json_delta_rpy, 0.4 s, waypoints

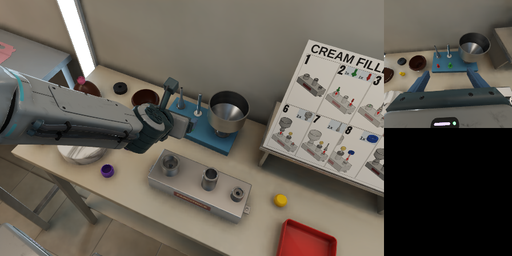R 586 -12 223, 73 12 -67, 15 -99 -1, 93. Camera 219 -242 765, 53 26 -81, 51 -86 6

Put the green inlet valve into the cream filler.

{"arm": {"position": {"x": 43.4, "y": 2.3, "z": -56.7}, "rotation": {"roll": 0.0, "pitch": 0.1, "yaw": 1.4}, "grip": 0.60}}
